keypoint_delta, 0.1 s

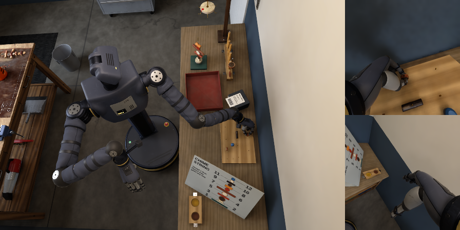R -303 1161 173, 0 100 0, 43 0 -90, 96, tips 15 -12 123, 21 106 124, 4 106 125, -13 107 122, -28 104 102. L 330 1612 511, 2 91 -42, -100 0 -4, 0, tips 15 -36 124, 17 -56 125, 6 -44 66, -10 -40 59, -21 -40 53. Camera 2424, -11 92 38, 99 12 0

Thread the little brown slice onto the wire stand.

R500500500 L500500500496499500505499500t502485495i502515494m500500498r500499499l500499498
